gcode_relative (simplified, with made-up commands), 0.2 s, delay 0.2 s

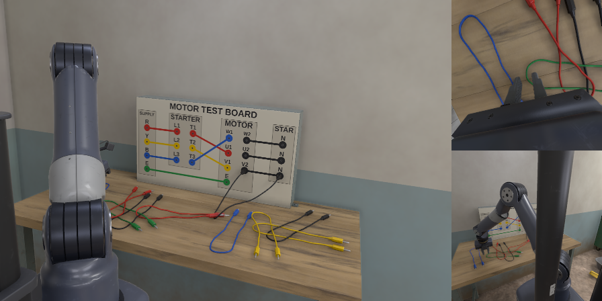R 491 298 42, 27 0 -96, -1 -100 0, 24. Base. Camera -459 -458 503, 92 30 -25, 32 -94 5

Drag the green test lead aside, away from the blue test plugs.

G91 G1 X0.1 Y-0.2 Z-7.4
